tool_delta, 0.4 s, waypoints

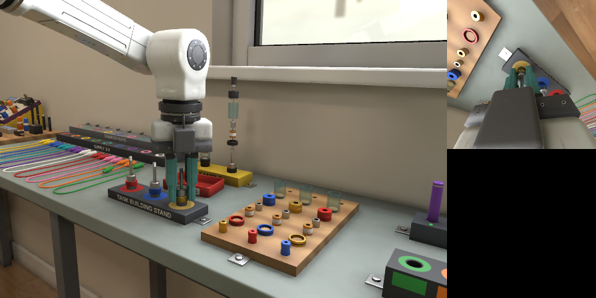R -67 205 557, 0 100 -1, -97 0 -25, 20. Base. Camera 246, 0 23 97, 100 -2 0

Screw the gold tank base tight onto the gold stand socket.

R500501501500500533515 B500500500
